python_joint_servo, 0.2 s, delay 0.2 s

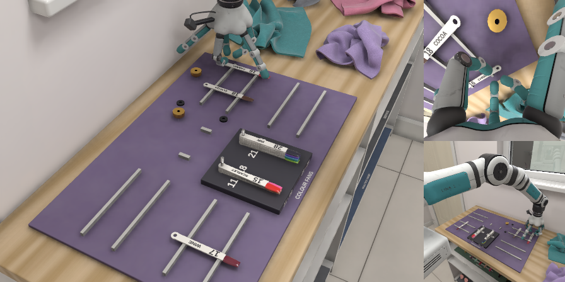R joints 26 73 55 0 52 69, 684 -298 33, 0 0 -100, -8 -100 0, 23, tips 0 -19 132, 113 -37 129, 12 16 133, -11 16 132, -113 -36 129. Torso joints 753. Base. Camera 301 686 713, 30 -68 -67, -92 -40 1
arm.servo_j([0.446, 1.272, 0.967, 0.001, 0.902, 1.209])
arm.gripper.move(0.023)
arm.move_thumb(0.000, -0.019, 0.132)
arm.move_index(0.113, -0.037, 0.129)
arm.move_middle(0.012, 0.016, 0.133)
arm.move_ring(-0.011, 0.016, 0.132)
arm.move_little(-0.113, -0.036, 0.129)
torso.move(0.753)
base.move(0.000, 0.000, 0.000)

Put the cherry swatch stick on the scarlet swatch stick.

arm.servo_j([0.445, 1.303, 0.945, 0.001, 0.894, 1.211])
arm.move_ring(-0.012, 0.016, 0.132)
